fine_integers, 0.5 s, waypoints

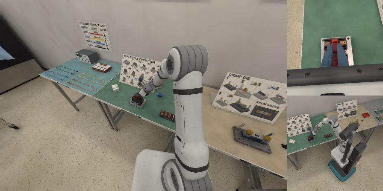R 565 302 100, 19 64 -75, 96 -28 0, 9. Base. Head 9 46. Camera 3 162 687, 69 10 -72, 15 -99 0
56506,30179,10010,-20760,-15524,-7927,888,0,0,0,1496,8049

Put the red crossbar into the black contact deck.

56483,30189,9205,-20764,-15511,-7932,3,-1,0,3,1494,8050
